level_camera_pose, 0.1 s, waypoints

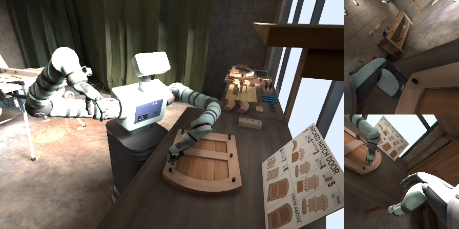R -256 296 612, 0 100 0, 84 0 -54, 59, tips 12 3 104, 18 75 105, 3 75 105. L 12 560 685, -12 99 -5, 92 13 37, 0, tips 17 -37 67, 14 -40 105, 5 -36 62. Base. Camera 641, 1 43 90, 100 -1 0
R436574403500600500584500446059t500500500i500500500m500500500 L503640421488599495592513537000t500500500i500500500m500500500 B500500500

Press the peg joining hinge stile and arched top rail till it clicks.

R436574403499600500584501446058t500499500 L517636419490599491575513565000t501499501i500499500
